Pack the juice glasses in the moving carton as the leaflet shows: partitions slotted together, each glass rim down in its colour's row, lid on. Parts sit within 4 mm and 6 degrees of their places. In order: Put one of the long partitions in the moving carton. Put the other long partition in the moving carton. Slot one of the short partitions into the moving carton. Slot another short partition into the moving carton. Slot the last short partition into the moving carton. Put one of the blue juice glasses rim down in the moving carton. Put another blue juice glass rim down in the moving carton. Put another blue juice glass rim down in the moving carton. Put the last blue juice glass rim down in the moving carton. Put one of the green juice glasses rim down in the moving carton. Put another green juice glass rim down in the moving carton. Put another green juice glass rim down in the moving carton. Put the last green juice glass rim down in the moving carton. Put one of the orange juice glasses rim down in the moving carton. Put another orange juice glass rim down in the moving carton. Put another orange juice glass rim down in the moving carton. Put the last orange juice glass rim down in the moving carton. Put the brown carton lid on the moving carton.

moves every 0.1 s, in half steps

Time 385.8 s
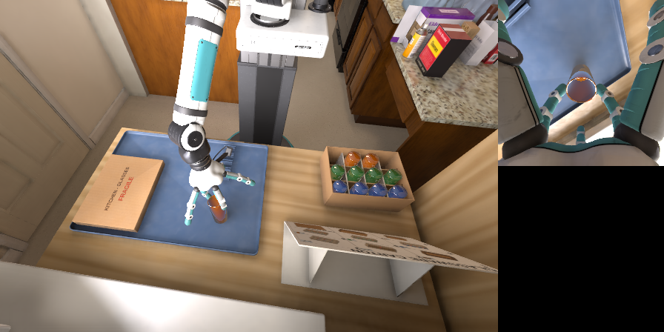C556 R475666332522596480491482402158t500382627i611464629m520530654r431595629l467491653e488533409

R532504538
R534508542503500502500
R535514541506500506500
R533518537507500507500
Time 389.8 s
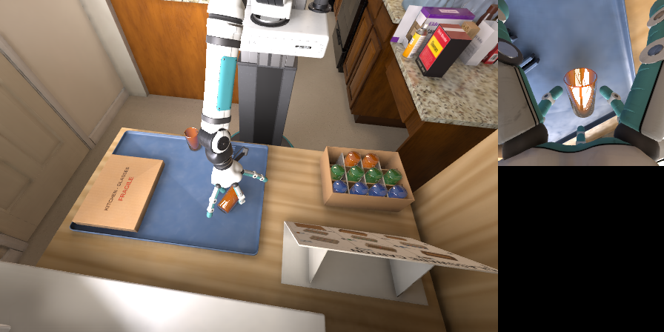C556 R485681342518597486496486401158t500382627i611464629m526535648r431595629l460487648e493535406

R461504447500488500500m498499499l502500499
R468502454500490500500m499499499
R476500467500492500500m499499499
R488500485
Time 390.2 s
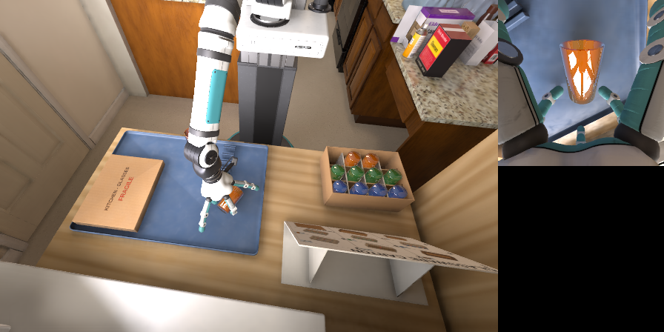C556 R479682333519597488502487401158t500382627i611464629m524533647r431595629l461487647e490543403

hold
hold
hold
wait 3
Rm498496501l504502501
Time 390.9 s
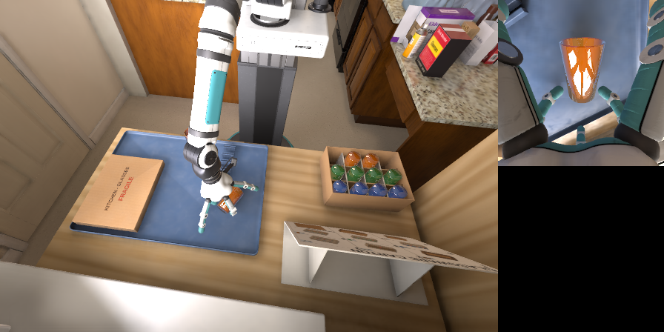C556 R479682333519597488502487401158t500382627i611464629m524533647r431595629l461487647e490544403

hold
Rm498496501l504502501
Rm497497501l504501501
Rm497497501l504501501
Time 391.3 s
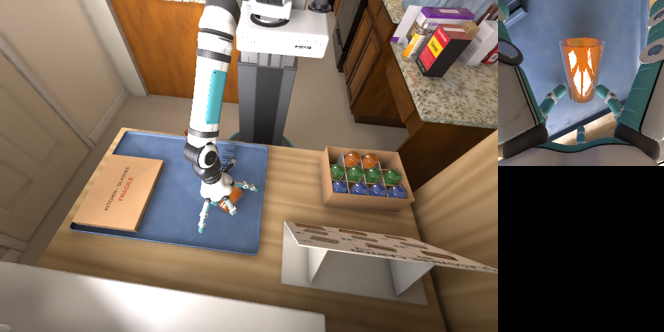C556 R479682333519597488502487401158t500382627i611464629m521528649r431595629l466489649e490544403

Rm497497501l504501501
Rm497496501l504501501
Rl504501501
Rm497496501l504501501
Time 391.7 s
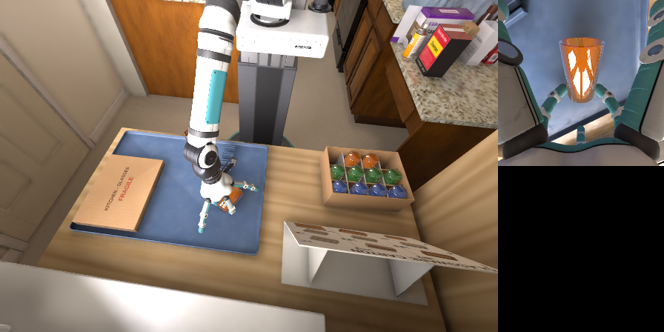C556 R479682333519597488502487401158t500382627i611464629m519526650r431595629l470490650e490543403

Rl504502501
hold
Rm497497500l504503500
Rm497497500l504503500
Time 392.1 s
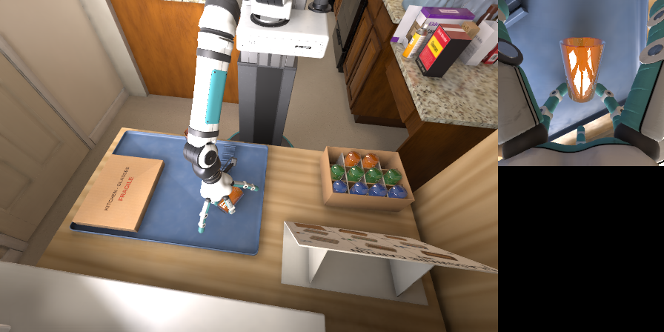C556 R479682333519597487502487401158t500382627i611464629m519526652r431595629l472490652e490543403

R499498502m497497500l504504500
R499496502m496496500l505504499
R502488504502500504500
R506478506505500511500
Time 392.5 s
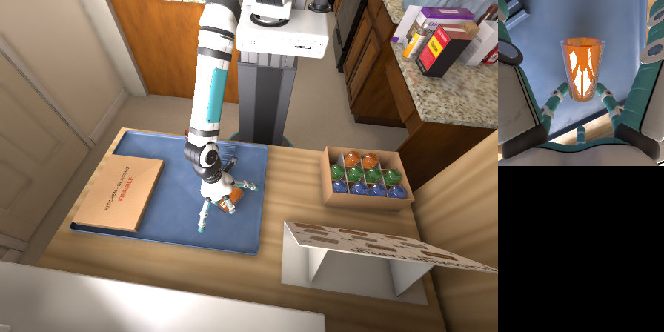C556 R479681334517598489502488401158t500382627i611464629m520527653r431595629l472491653e490543403

R510468510510500517500
R515462513514500519500
R518460520514500519500
R521462526512500518500
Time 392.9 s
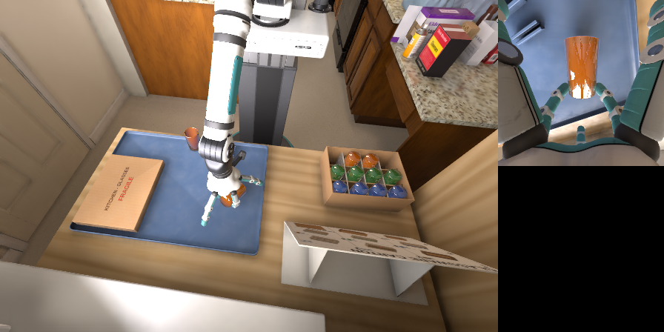C556 R482675336505600497503497400158t500382627i611464629m520527654r431595629l472491653e497536404

R522466532507500512500
R524472536
R526478540499500502500
R527484542
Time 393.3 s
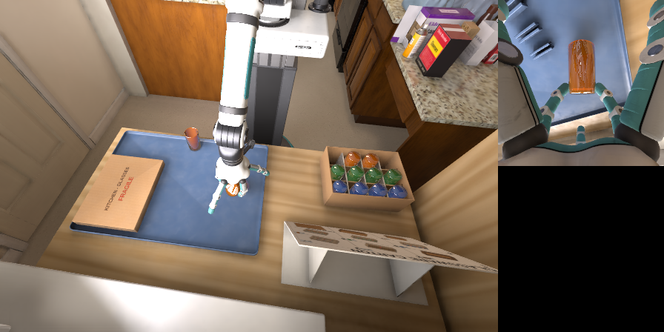C556 R488668345499600499503499400158t500382627i611464629m520527654r431595629l472492653e502527408

R526490544496500502500
R527496542
R525502538499500502500
R521506533499500502500
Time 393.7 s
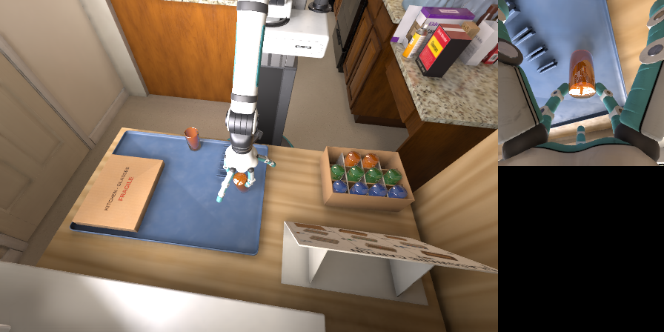C556 R493668353497600497503497400158t500382627i611464629m520526654r431595629l472492653e505521411

R513506523
R505502511
R499490504
R499478502
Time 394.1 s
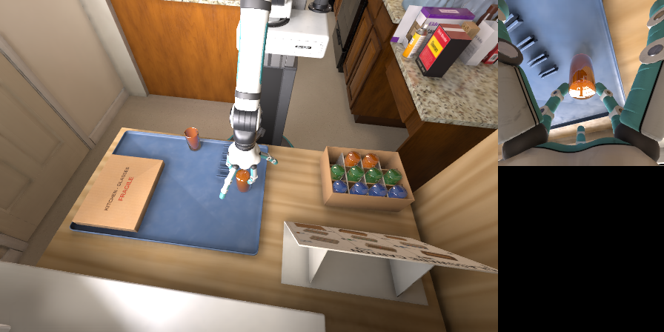C556 R495667355497600496503496400158t500382627i611464629m520526654r431595629l472491653e506520412

R499456502
R501436503
R514422505
R533422505500502500500
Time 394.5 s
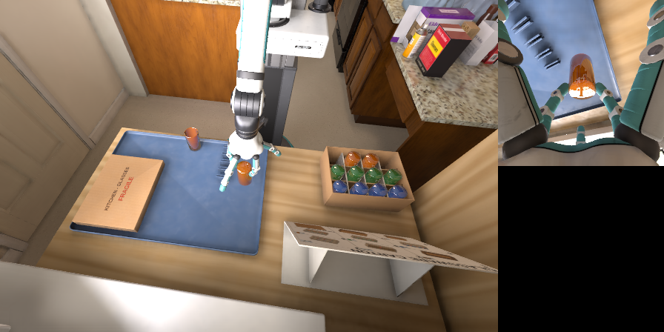C556 R496656355497600496503496400158t500382627i611464629m520526654r431595629l472491653e508512419

R568440510500504500500
R602462513501506498500
R620476516501508498500
R624482516501508498500
